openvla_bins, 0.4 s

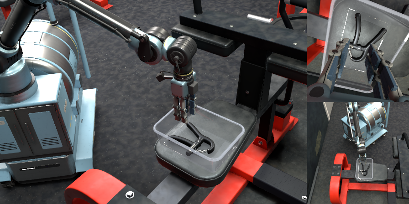R 113 37 1292, 9 77 63, 58 -55 60, 42. Camera 1016, -9 -77 -63

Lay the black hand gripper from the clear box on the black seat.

131 166 156 128 129 129 89
